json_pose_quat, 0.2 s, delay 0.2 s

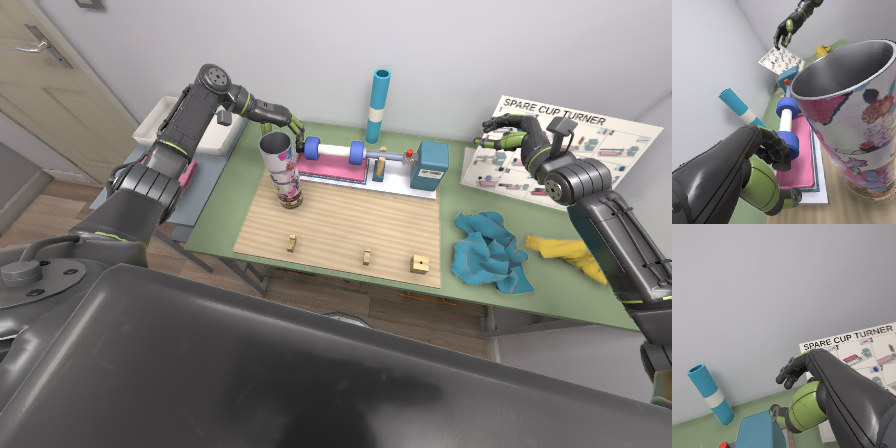R 615 -209 992, 44 71 -55, 89 -41 20, 29, tips 15 25 125, 24 68 126, 6 69 125, -10 41 66, -21 39 59. L 563 280 887, -3 -19 -98, -43 89 -16, 48, tips 15 -15 125, 24 -79 126, 5 -77 124, -12 -80 122, -22 -39 59. Base. Head 14 62. Camera 85 17 1400, 46 12 -88, 25 -97 0
{"right": {"position": [0.615, -0.209, 0.992], "rotation": [0.178, -0.716, -0.515, -0.437], "gripper": 0.029, "thumb": [0.015, 0.025, 0.125], "index": [0.024, 0.068, 0.126], "middle": [0.006, 0.069, 0.125], "ring": [-0.010, 0.041, 0.066], "little": [-0.021, 0.039, 0.059]}, "left": {"position": [0.563, 0.280, 0.887], "rotation": [0.038, 0.220, -0.970, 0.091], "gripper": 0.048, "thumb": [0.015, -0.015, 0.125], "index": [0.024, -0.079, 0.126], "middle": [0.005, -0.077, 0.124], "ring": [-0.012, -0.080, 0.122], "little": [-0.022, -0.039, 0.059]}, "base": [0.000, 0.000, 0.000], "head": [0.248, 1.078]}

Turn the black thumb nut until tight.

{"right": {"position": [0.616, -0.209, 0.991], "rotation": [0.179, -0.716, -0.514, -0.437], "little": [-0.021, 0.039, 0.060]}, "left": {"position": [0.551, 0.278, 0.891], "rotation": [0.044, 0.219, -0.971, 0.088], "gripper": 0.049, "thumb": [0.015, -0.014, 0.125], "middle": [0.006, -0.078, 0.125]}, "head": [0.248, 1.076]}
